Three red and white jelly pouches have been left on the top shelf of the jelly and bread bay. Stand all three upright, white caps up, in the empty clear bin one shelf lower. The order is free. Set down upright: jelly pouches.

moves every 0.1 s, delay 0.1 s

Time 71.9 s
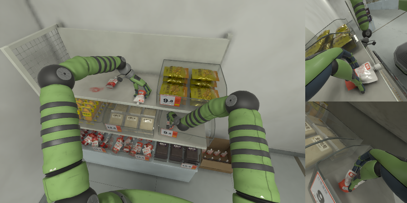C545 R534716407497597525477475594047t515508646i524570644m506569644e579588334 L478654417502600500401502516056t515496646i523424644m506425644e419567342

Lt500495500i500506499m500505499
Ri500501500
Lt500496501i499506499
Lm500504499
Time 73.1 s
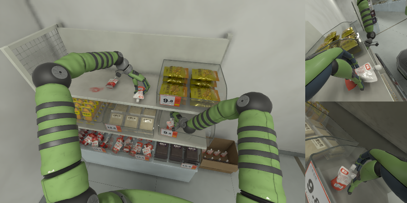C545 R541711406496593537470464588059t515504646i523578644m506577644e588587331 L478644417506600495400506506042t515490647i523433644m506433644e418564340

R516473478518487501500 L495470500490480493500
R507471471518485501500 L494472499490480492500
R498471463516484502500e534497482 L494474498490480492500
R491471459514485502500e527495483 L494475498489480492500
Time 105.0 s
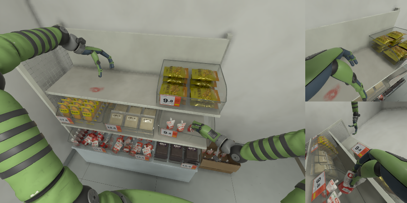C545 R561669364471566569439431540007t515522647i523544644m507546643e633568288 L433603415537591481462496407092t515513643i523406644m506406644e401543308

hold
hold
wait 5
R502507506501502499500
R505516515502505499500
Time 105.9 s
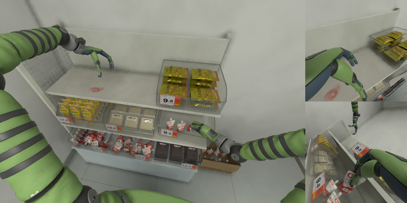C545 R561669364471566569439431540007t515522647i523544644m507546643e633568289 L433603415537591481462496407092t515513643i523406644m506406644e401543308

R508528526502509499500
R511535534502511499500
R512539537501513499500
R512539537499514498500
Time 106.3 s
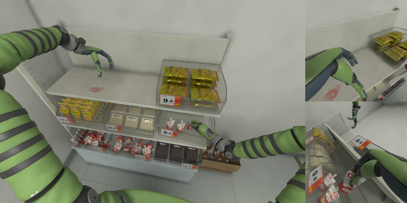C545 R564679373478565573442431544007t515523647i523544644m507546643e634577295 L433603415537591481462496407092t515513643i523406644m506406644e401543308

R512538535495515499500
R511537533491515500500
R510534528486515501500
R509530523484515502500
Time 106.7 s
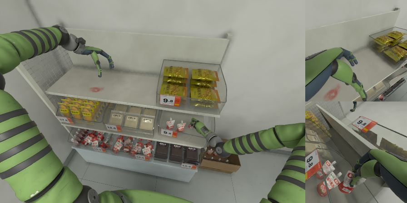C545 R569692385491570571451435557007t515523647i523544644m507546643e633589304 L433603415537591481462496407092t515513643i523406644m506406644e401543308

R508525518482514503500
R508522515481514504500
R508520513480513505500
R508519512480512506500
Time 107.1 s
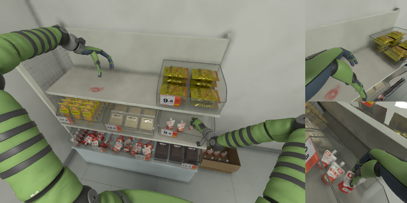C545 R572702391498583556464447577007t515523647i523544644m507546643e628590310 L433603415537591481462496407092t515513643i523406644m506406644e401543308

R508517511481510506500
R508516510482509506500
R507515509485508505500m499498500
R506514508487507505500
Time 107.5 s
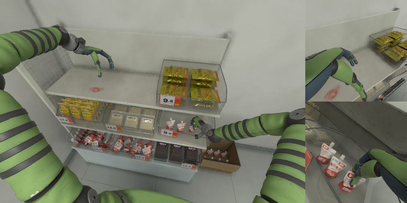C545 R575709394498593537477464590007t515523647i523544644m507546643e623588313 L433603415537591481462496407092t515513643i523406644m506406644e401543308

R504514506490505504500t501504500
R503514504493503503500i499497499m500498499
R502510502
Rt500504500m500497499
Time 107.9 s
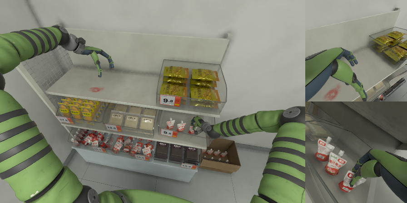C545 R576715396495596526483474595006t515523647i523544644m506545644e620589316 L433603415537591481462496407092t515513643i523406644m506406644e401543308

R501501499
hold
Ri500496498
hold
hold
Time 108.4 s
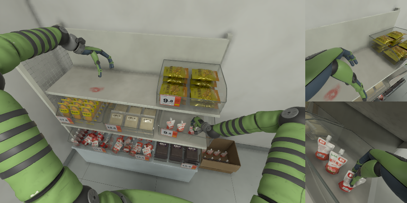C545 R576716396495597525483474595006t515523646i523543644m506545644e620590316 L433603415537591481462496407092t515513643i523406644m506406644e401543308

Rt500505500
R501499500
hold
hold
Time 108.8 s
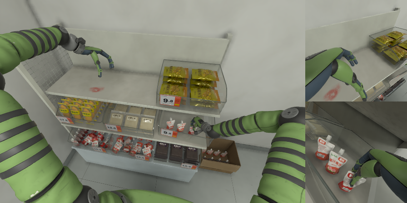C545 R576716396495597525483474595005t515524646i524543644m506545644e620590316 L433603415537591481462496407092t515513643i523406644m506406644e401543308

hold
hold
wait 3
Rt500502501i499501500m500502500
Rt500494500i501515501m500515501
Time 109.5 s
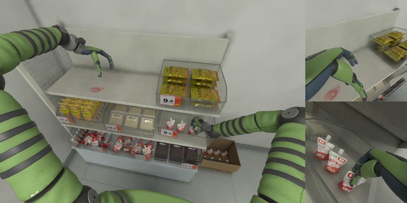C545 R576716396495597525483474595005t515524647i524543644m506545644e620590316 L433603415537591481462496407092t515513643i523406644m506406644e401543308

Rt500487500i501522501m500521500
Rt500486499i501523499m500523499
Ri499516499
hold
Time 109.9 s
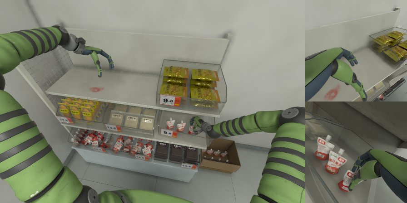C545 R576716396495597525483474595043t515511646i525567644m506569644e620590316 L433603415537591481462496407092t515513643i523406644m506406644e401543308

hold
Ri499501500m500501500
hold
hold
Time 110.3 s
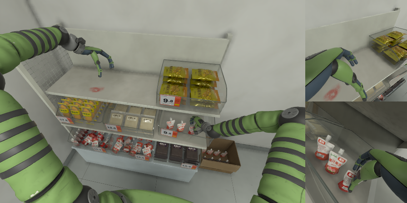C545 R576716396495597525483474595049t515509646i523573644m506573643e620590316 L433603415537591481462496407092t515513643i523406644m506406644e401543308

R506495498502500500500
R515489498505498499500
R524482496509496498500
R530476494513494497500e536503468
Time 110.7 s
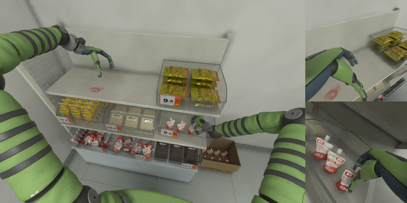C545 R579714396496596528482471594049t515509646i523573644m506573644e622590315 L433603415537591481462496407092t515513643i523406644m506406644e401543308

R526474489516492497500e539504463
R519474485518490497500
R505475479519488497500
R493476473519486496500
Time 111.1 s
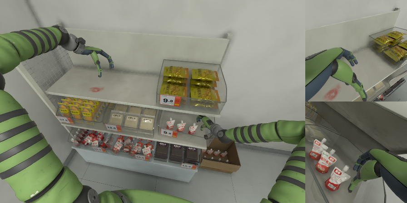C545 R586703394496589545473456586050t515509646i523573644m506573644e632588304 L433601417536591481461496408092t515513643i523406644m506406644e400541311

R483475467517485497500
R478473463515485498500
R476469460513485499500
R476465458511485499500
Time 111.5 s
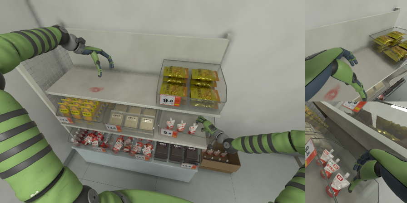C545 R581694385490579560458442570050t515509646i523573644m506573644e639589295 L433601417536591481461496408092t515513643i523406644m506406644e400541311

R477461457509485499500
R477457457507486500500
R479456460505487501500
R480457464504488501500
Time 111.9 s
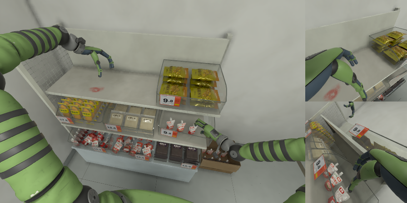C545 R573681371481573566447436556050t515509646i523573644m506573644e641581286 L433601417536591481461496408092t515513643i523406644m506406644e400541311

R484464471503489500500
R487471479502492500500
R492482487501495500500
R495490493
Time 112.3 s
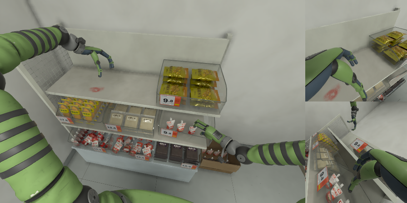C545 R568671361473571565441434547050t515509646i523573644m506573644e641571278 L433603415537591481462496407092t515513643i523406644m506406644e401543308

hold
hold
R500499499
hold
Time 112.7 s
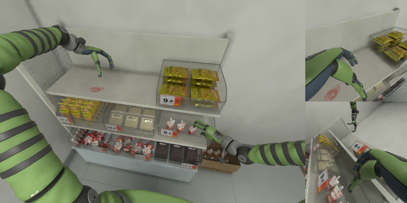C545 R567669360472571565440434546050t515509646i523573644m506573644e640569277 L433603415537591481462496407092t515513643i523406644m506406644e401543308

hold
hold
hold
hold
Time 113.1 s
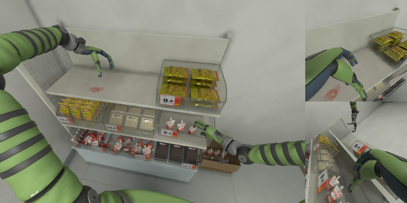C545 R566668361472571565441434546050t515509646i523573644m506573644e639567277 L433601418536591481461496408092t515513643i523406644m506406644e400541311

hold
hold
hold
hold
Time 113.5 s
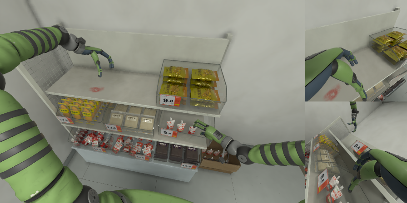C545 R567669360472571565440434546050t515509646i523573644m506573644e640569277 L433603415537591481462496407092t515513643i523406644m506406644e401543308

done
